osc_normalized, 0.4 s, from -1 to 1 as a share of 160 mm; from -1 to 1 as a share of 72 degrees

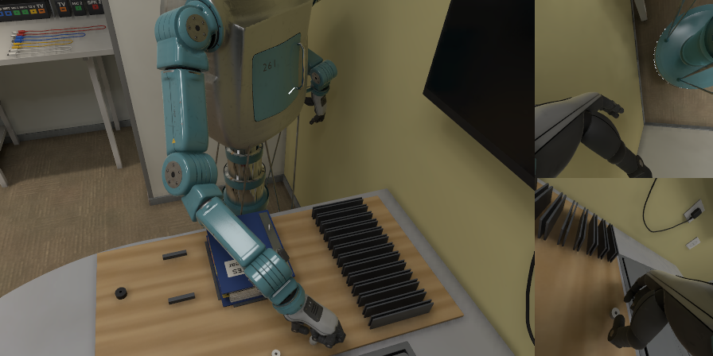R 552 -397 778, 0 0 -100, 95 30 0, 16, tips 17 25 106, 18 68 108, 6 43 74. L 15 318 785, -80 14 -59, -60 -29 75, 96, tips 15 12 123, 21 -106 124, 4 -106 125. Base. Camera 728 -795 1592, -47 59 -66, 77 63 2

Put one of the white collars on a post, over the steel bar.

[-0.006, 0.000, -0.066, 0.000, 0.000, 0.000, 0.67, 0.000, 0.000, 0.000, 0.000, 0.000, 0.000, 0.000, 0.000, 0.000, 0.000, 0.000, 0.000, 0.000, 0.000, 0.000, -1.00, 0.000, 0.000, 0.000, 0.000, 0.000, 0.000, 0.000, 0.000, 0.000, 0.000, 0.000, 0.000]
